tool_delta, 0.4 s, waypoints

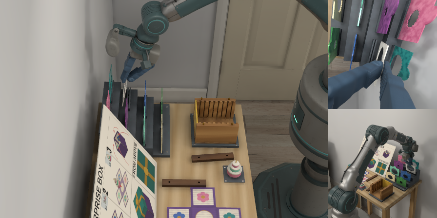R -95 1139 1236, -35 94 0, -94 -35 1, 1. Camera 2122, 2 72 69, 100 -2 0

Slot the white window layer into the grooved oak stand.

R507484429500500500499
